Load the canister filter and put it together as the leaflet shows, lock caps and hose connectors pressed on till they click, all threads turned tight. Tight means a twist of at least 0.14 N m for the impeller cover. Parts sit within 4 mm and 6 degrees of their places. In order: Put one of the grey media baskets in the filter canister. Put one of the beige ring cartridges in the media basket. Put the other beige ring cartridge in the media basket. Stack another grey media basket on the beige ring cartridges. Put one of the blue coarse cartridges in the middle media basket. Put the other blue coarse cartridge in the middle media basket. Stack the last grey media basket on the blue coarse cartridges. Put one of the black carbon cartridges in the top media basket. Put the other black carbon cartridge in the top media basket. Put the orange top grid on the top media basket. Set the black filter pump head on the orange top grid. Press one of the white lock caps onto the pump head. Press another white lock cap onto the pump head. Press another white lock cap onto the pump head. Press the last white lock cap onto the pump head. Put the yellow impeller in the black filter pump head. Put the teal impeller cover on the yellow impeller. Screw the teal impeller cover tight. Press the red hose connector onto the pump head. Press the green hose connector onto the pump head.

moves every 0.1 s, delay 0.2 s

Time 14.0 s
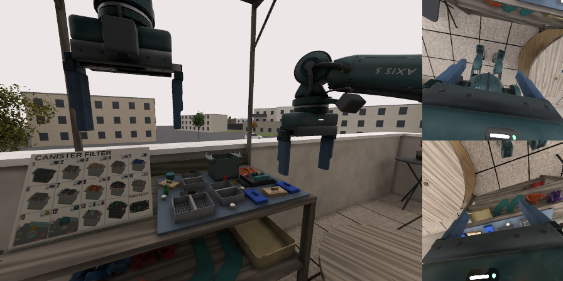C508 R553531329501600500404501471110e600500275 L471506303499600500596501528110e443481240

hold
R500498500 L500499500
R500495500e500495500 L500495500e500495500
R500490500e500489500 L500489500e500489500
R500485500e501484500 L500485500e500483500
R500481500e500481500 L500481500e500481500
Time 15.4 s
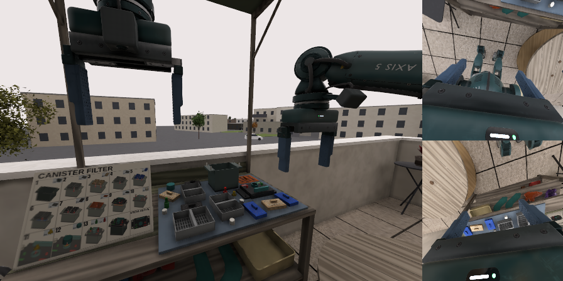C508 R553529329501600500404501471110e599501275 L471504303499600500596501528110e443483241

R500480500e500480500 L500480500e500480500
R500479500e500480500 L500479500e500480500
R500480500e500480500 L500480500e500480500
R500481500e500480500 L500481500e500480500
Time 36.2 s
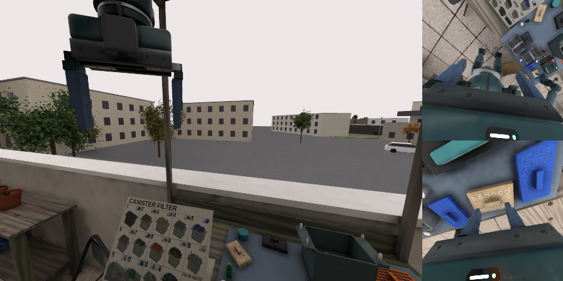C508 R630639282493599484590499456052e627542230 L471505303499600500596501528110e443482240

R500503500
hold
hold
R500500500500500500494
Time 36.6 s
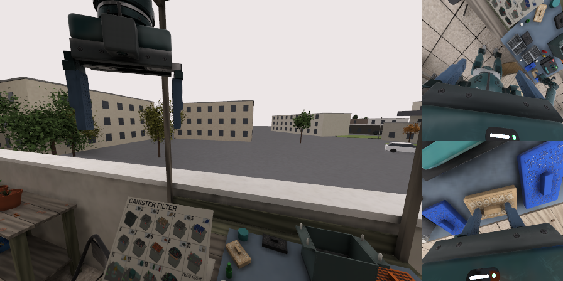C508 R630644282493599485590499456052e627543233 L471505303499600500596501528110e443481240

hold
hold
R500500500500500500494
hold
R500500500500500500494
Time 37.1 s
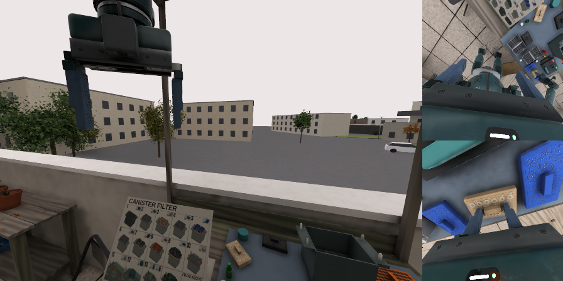C508 R630644282493599485590499456046e627543233 L471505303499600500596501528110e443482240

hold
R500500500500500500494
hold
hold
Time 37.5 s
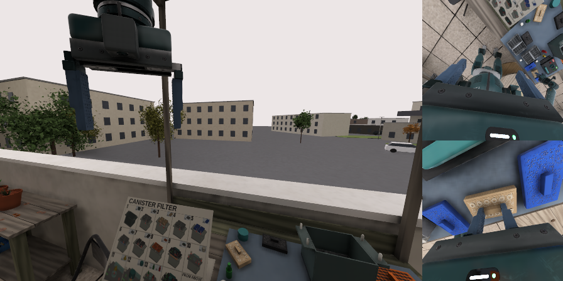C508 R630644282493599485590499456036e627543233 L471505303499600500596501528110e443482240

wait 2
R500489502500499500500e499500494
R500476505500497500500e498498492
R499464516500490500500e499496498
R498456528500482500500e501498508
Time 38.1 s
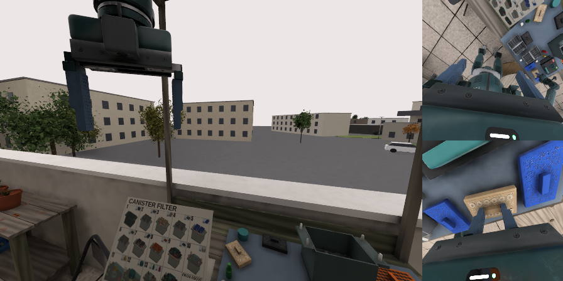C508 R630641283493599485590499457035e627544232 L471506303499600500596501528110e443482240

R498456539500476500500
R499459545500473500500
R498460547500471500500
R498461548500470500500
